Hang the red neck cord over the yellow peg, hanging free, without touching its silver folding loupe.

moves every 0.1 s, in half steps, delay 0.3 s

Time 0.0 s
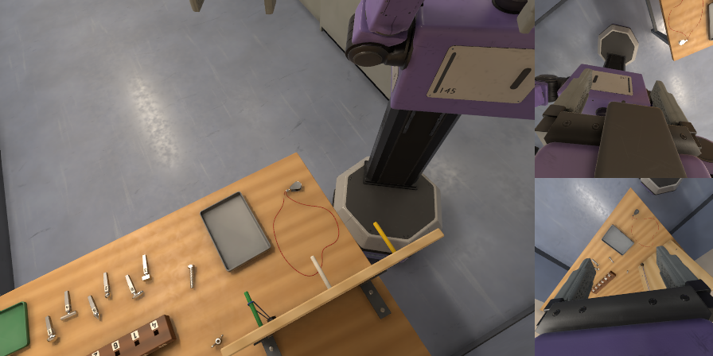C562 R483573355500600500598500481094e552562375 L588577336500600500402500519094e660562351

hold
R500504500 L500504500
R500512500e500512500 L500512500e500512500
R500526500e500526500 L500526500e500526500
R500540500e500542502 L500540500e500542502
R500552500e502552496 L500552500e502550498
R500564500e507558489 L500564500e507554495
R500564500e507558491 L500564500e507554495
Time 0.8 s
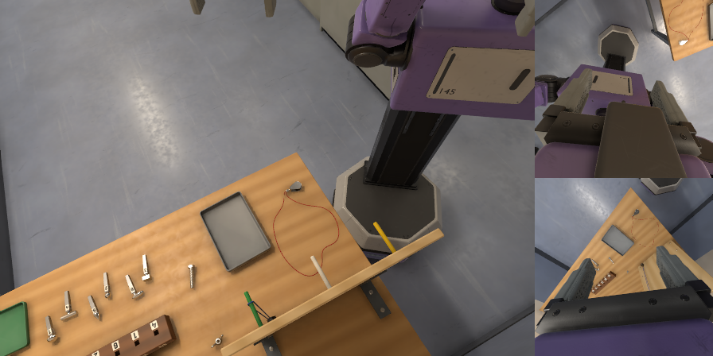C562 R483575355500600500598500481094e552565374 L588580336500600500402500519094e660565351

R502560500e505556494 L502560500e504554496
R502554500e500554500 L502554500e500554500
R500552500e500554500 L500554500e500554500
R500550500e498552502 L500550500e498554500
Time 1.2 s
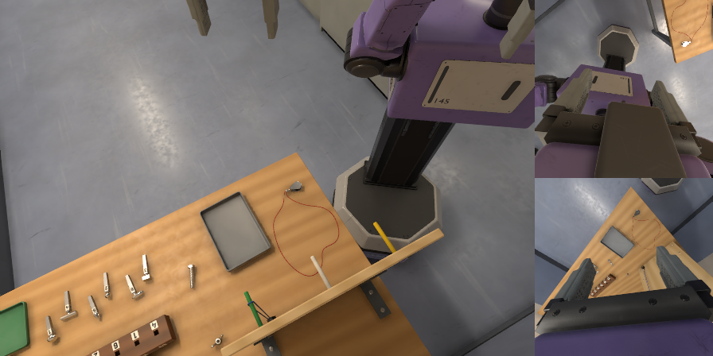C562 R483585355500600500598500481094e553575373 L588590336500600500402500519094e661574350

R500552500e498552502 L500552500e498552500
R500554500e500554502 L500552500e500554500
R500554500e500554500 L500554500e500554500
R500552500e500554500 L500552500e500554500
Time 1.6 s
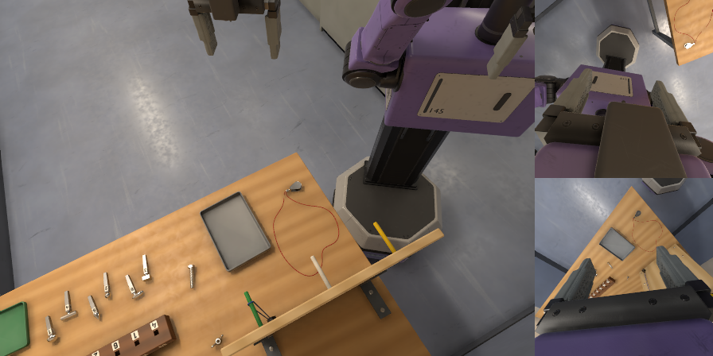C562 R483594355500600500598500481094e553584373 L588599336500600500402500519094e661583350

R500552500e500554500 L500554500e500552500
R500554500e500554500 L500554500e500552500
R500554500e500554500 L500554500e500554500
R500552500e500554502 L502552500e500554502
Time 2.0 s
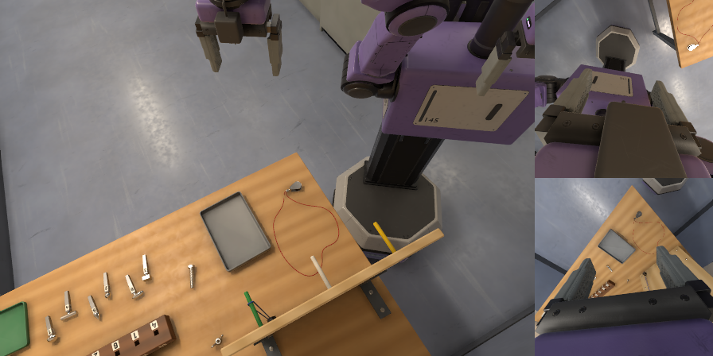C562 R483603355500600500598500481094e553593373 L588608336500600500402500519094e661592350

R502548500e497552506 L502548500e498554504
R500540502e493548513 L500540500e493552507
R500526502e493534511 L500526502e491538507
Re495518508
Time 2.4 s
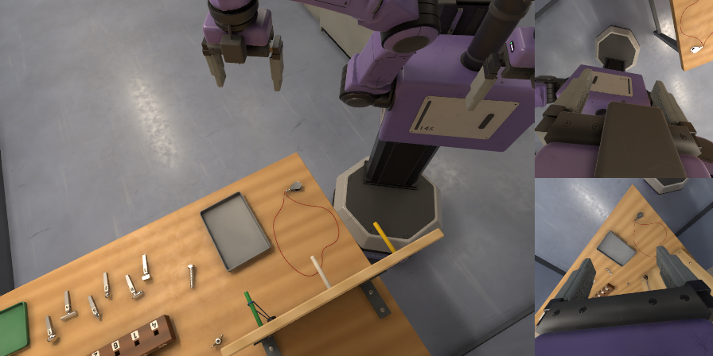C562 R483612355500600500598500481094e553602373 L588617336500600500402500519094e661601351

R500504500
hold
hold
hold
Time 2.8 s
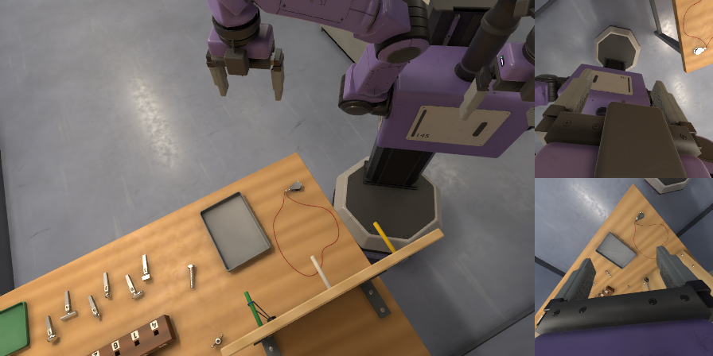C562 R483617355500600500598500481094e551606375 L588621336500600500402500519094e660606352

hold
R497508494500498496500
R492518483503494490500
R483536466506488481500
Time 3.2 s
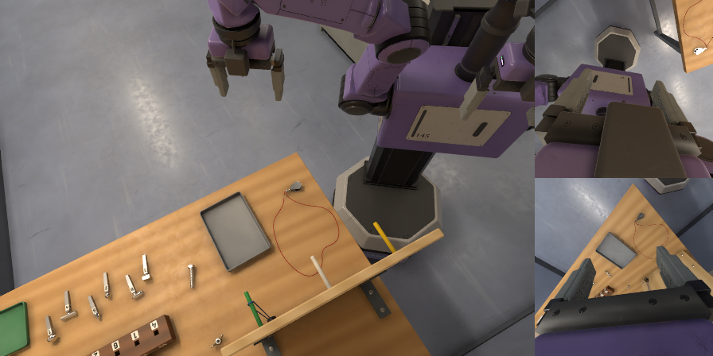C562 R483617355500600500598500481094e552606374 L588621336500600500402500519094e660606351

R475554449509482473500e425492520
R470566439508476467500e402494534
R473572433506472466500e380498548
R478568437501470468500e381508544
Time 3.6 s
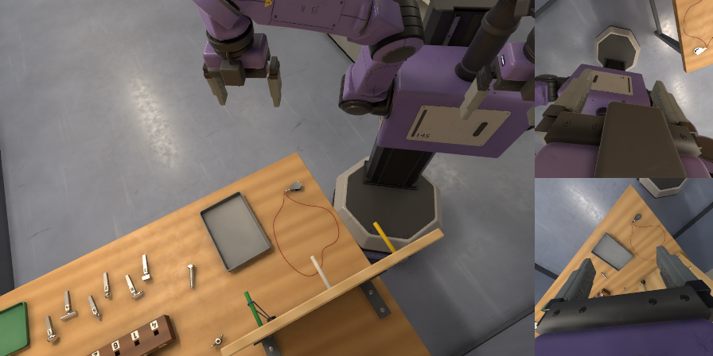C562 R481621350509600503599492486094e545605375 L588621336500600500402500519094e660606351

R484566440499472470500e370522547
R488562442495472473500e376532533
R490564441493470473500e394540509
R492568439489466473500e423542482
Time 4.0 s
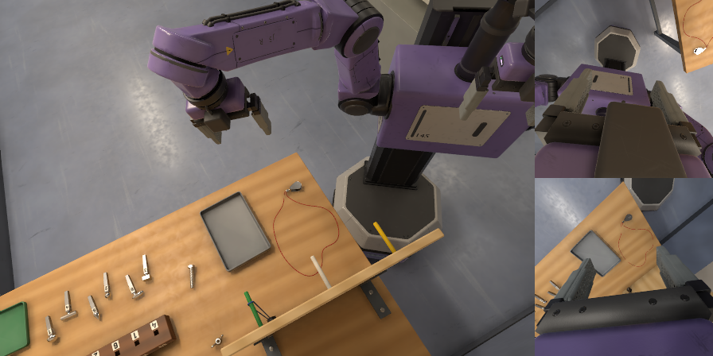C562 R476634340527596509596473502094e526606383 L588621336500600500402500519094e660606351

R496574439487462474500
R502576442484462476500
R508576447482460480500
R513574451480460484494
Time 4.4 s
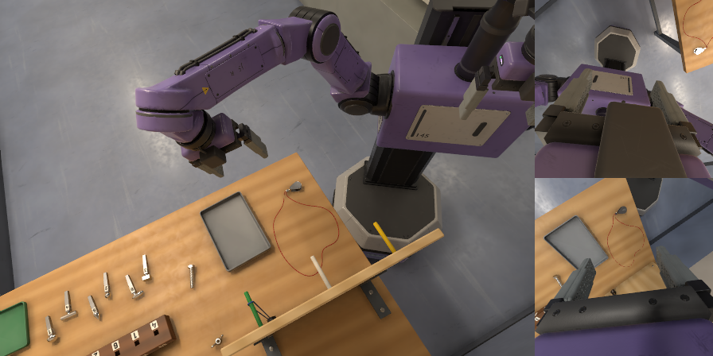C562 R475645330540591511589459522094e511613382 L588621336500600500402500519094e660606351

R519572454479460486500
R523570458479460490494
R526568461477460491500
R530566465476460495494
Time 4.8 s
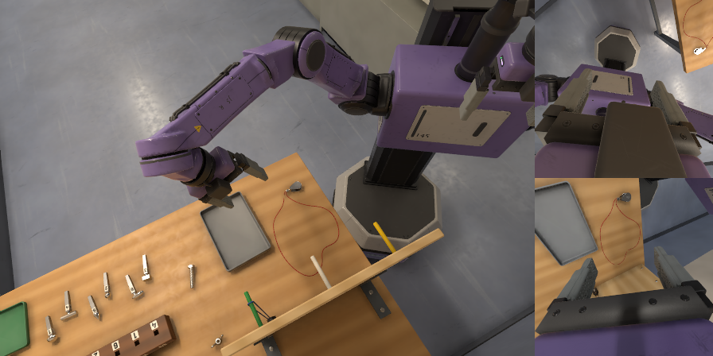C562 R476658321547588512576453546088e505618379 L588621336500600500402500519094e660606351

R533564469476460497500
R537560474476460499493
R539558476478460502500
R541556478477460504494
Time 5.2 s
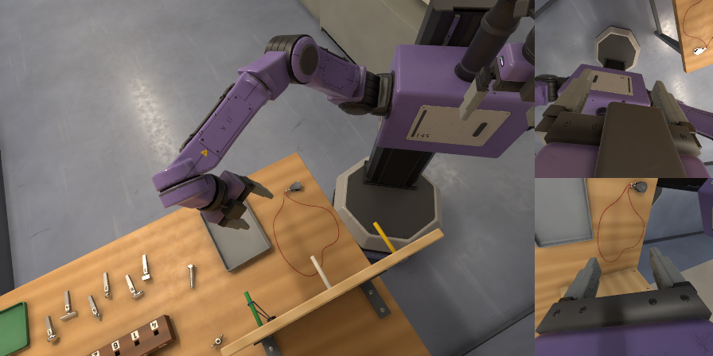C562 R481669315547587512561458568076e502620378 L588621336500600500402500519094e660606351

R542556482477458506500
R544554485477458508494
R546552487479458510500
R547548489479460512494e505492513 L500500500
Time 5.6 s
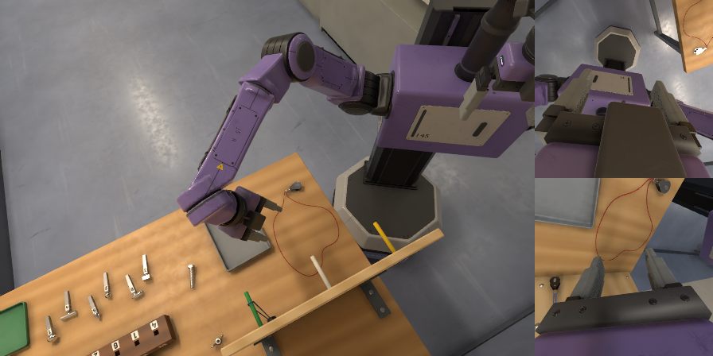C562 R488679311543590511543469585063e501621380 L588621336500600500402500519094e660606351

R549548491481460512500
R551546491481460512494
R551544493482458514500
R551544495482458514494
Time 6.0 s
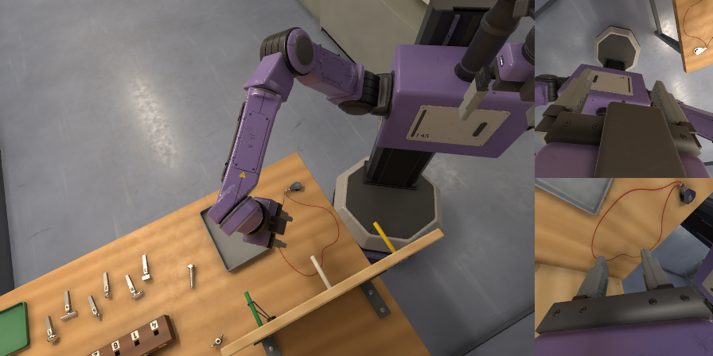C562 R495688309535593510522482596051e501620382 L588621336500600500402500519094e660606351

R551542497484458516500
R553542498484460516493
R553540498486460519500
R554540500486460519494
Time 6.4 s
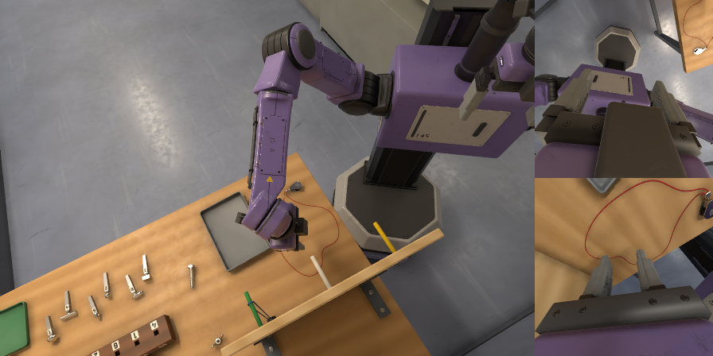C562 R504695308524597508499492600039e502619383 L588621336500600500402500519094e660606351

R554538500486460521500
R554534502488462519494
R548530501490464519500
R540524502492470515500e525484491
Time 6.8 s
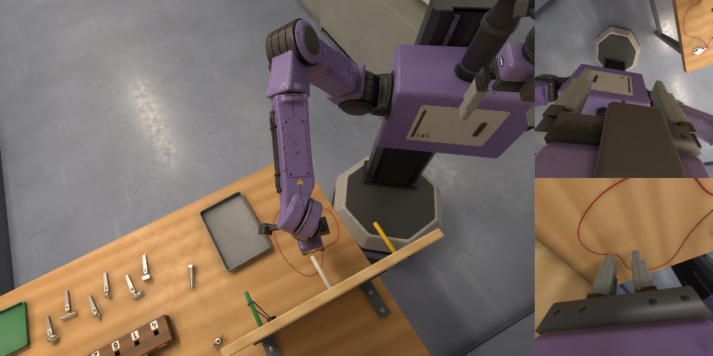C562 R513702307512599504476498597026e504617383 L588621336500600500402500519094e660606351

R528518501493478511500e521488492
R518510502
hold
R502502500500498502500
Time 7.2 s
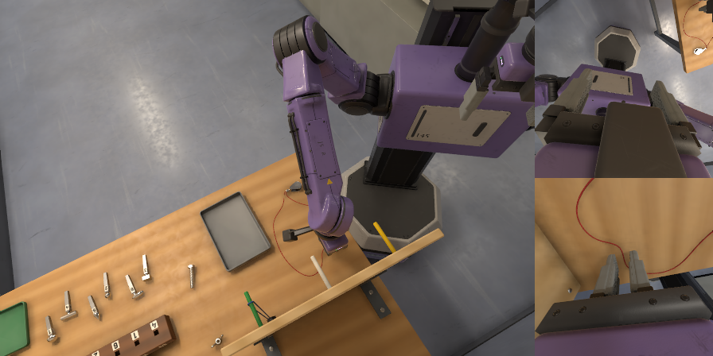C562 R520707307501600501458500591020e508614381 L588621336500600500402500519094e660606351

R500500500
hold
hold
R500502500
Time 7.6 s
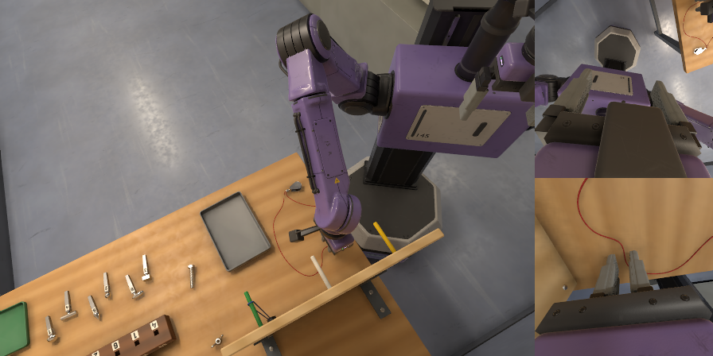C562 R521708308500600500456500590020e509614381 L588621336500600500402500519094e660606351

R502506502
R504512502
R504514502
R504514502
R504514502
